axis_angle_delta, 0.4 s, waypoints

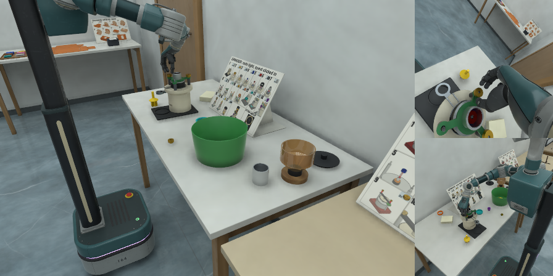R 458 108 957, -1 -2 -100, -31 95 -1, 31, tips 15 24 125, 24 70 125, 6 69 125, -10 40 66, -21 39 60. Base. Camera 29 -1288 1333, 36 80 -48, 90 -43 -4

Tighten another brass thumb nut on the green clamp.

position: 0.1 0.1 0.0; rotation: 0.02 0.01 1.00 46.5; gripper: 3.0; thumb: 0.0 0.0 0.0; index: 0.0 0.0 0.0; middle: 0.0 0.0 0.0; ring: 0.0 0.0 0.0; little: 0.0 0.0 0.0
base: 0.0 0.0 0.0
